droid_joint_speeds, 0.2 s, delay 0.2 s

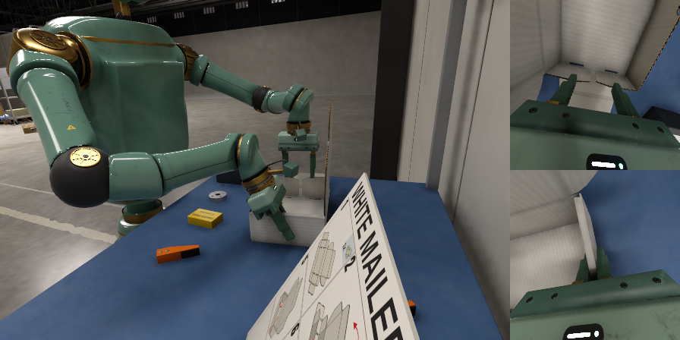R joints 57 31 -74 99 57 -89 89, 531 -125 31, 46 4 -89, 8 -100 0, 9. L joints 66 25 -68 89 101 -119 11, 501 120 82, 0 0 -100, -100 -6 0, 65. Torso joints 319. Base. Camera 677 -672 377, -35 88 -33, 93 35 -6

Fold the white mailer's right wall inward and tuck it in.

[-0.07, 0.01, -0.03, 0.00, -0.26, 0.15, 0.02, 0.94, 0.00, 0.00, 0.00, 0.00, 0.00, 0.00, 0.00, 0.41, -0.001, 0.000, 0.000, 0.00]
